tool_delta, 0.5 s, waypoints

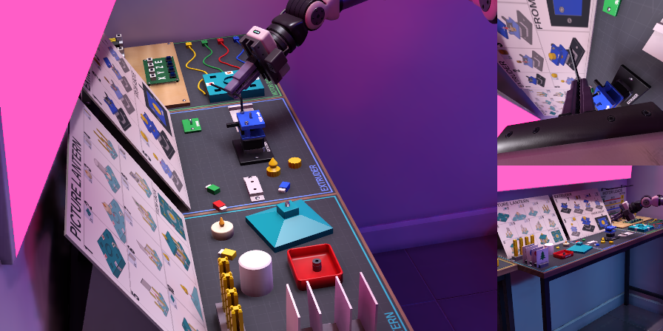R -73 649 1493, -69 49 -54, 37 87 32, 3. Camera 763, -3 48 88, 100 7 0

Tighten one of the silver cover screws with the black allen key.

R495508490499535521497
